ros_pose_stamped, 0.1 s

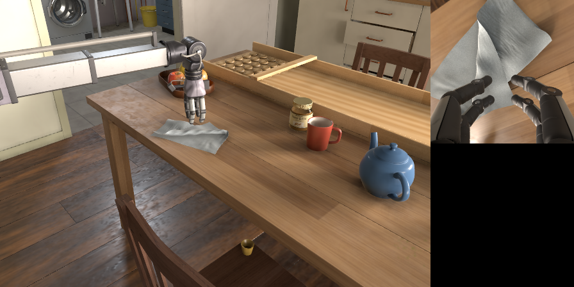R 844 366 810, 0 0 -100, -19 98 0, 29, tips 18 -23 147, 18 22 146, -18 23 146, -18 -22 146. Camera 805 -833 1423, 8 85 -52, 100 -9 0
pose: {position: {x: 0.8437, y: 0.3659, z: 0.8100}, orientation: {x: 0.094, y: -0.996, z: 0.002, w: 0.002}}
gripper: {position: 0.0291}
thumb: {thumb_x: 0.0183, thumb_y: -0.0231, thumb_z: 0.1466}
index: {index_x: 0.0184, index_y: 0.0220, index_z: 0.1463}
middle: {middle_x: -0.0184, middle_y: 0.0228, middle_z: 0.1461}
ring: {ring_x: -0.0184, ring_y: -0.0216, ring_z: 0.1461}

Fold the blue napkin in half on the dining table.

pose: {position: {x: 0.8889, y: 0.3838, z: 0.8100}, orientation: {x: 0.224, y: -0.975, z: 0.000, w: 0.001}}
gripper: {position: 0.0333}
thumb: {thumb_x: 0.0183, thumb_y: -0.0241, thumb_z: 0.1469}
index: {index_x: 0.0184, index_y: 0.0249, index_z: 0.1469}
middle: {middle_x: -0.0184, middle_y: 0.0247, middle_z: 0.1464}
ring: {ring_x: -0.0184, ring_y: -0.0234, ring_z: 0.1465}
